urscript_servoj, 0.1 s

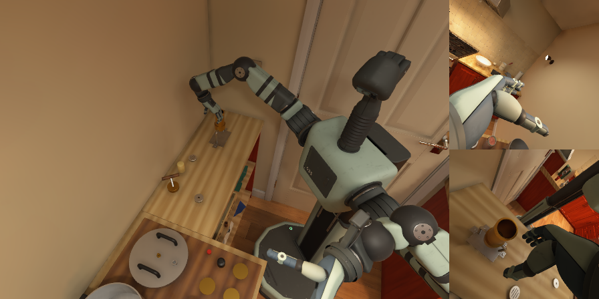R joints 138 42 -21 71 53 -71 136, 322 -576 197, 11 -20 -97, -70 68 -21, 68, tips 12 0 104, 18 80 106, 4 80 105, -11 80 102. L joints 157 65 78 119 75 30 56, 502 311 631, 90 -44 1, -44 -90 5, 81, tips 13 10 103, 18 -89 104, 3 -89 105, -11 -90 102. Torso joints 823. Base. Camera 610 388 1078, -23 -62 -75, -94 35 0
servoj([2.4058, 0.7343, -0.3668, 1.2424, 0.9307, -1.2457, 2.3654]) # right
rq_move(40) # right
set_thumb([0.012, 0.000, 0.104]) # right
set_index([0.018, 0.080, 0.106]) # right
set_middle([0.004, 0.080, 0.105]) # right
set_ring([-0.011, 0.080, 0.102]) # right
servoj([2.7349, 1.1425, 1.3685, 2.0752, 1.3047, 0.5192, 0.9799]) # left
rq_move(0) # left
set_thumb([0.013, 0.010, 0.103]) # left
set_index([0.018, -0.089, 0.104]) # left
set_middle([0.003, -0.089, 0.105]) # left
set_ring([-0.011, -0.090, 0.102]) # left
set_torso([0.823])
set_base([0.000, 0.000, 0.0000])

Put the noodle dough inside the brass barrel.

servoj([2.4128, 0.5968, -0.3238, 1.4585, 0.8446, -0.9600, 2.2678]) # right
rq_move(39) # right
set_thumb([0.012, -0.001, 0.104]) # right
servoj([2.7360, 1.1443, 1.3692, 2.0774, 1.3053, 0.5185, 0.9800]) # left
set_base([0.000, 0.000, 0.0001])
